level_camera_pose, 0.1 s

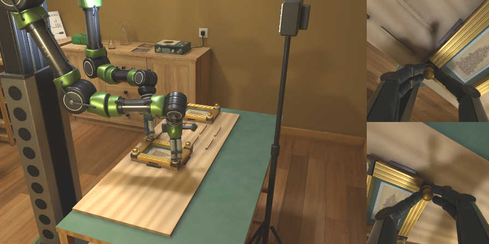R -40 683 1143, 1 100 -7, 14 -7 -99, 17, tips 0 -20 144, 12 14 146, -12 15 146. L -151 683 1329, -3 100 7, 24 8 -97, 16, tips 0 20 145, 12 -13 145, -12 -14 145. Camera 1572, -1 43 90, 100 1 0
R490671536501600493514493401017t500500500i500500500m500500500 L462671582497600507524508403016t500500500i500500500m500500500

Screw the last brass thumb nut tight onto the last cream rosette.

R490671536502600495543494410011t500505498i500496499m500495499 L462671582496600505552506415009t500493498i500503500m500504499
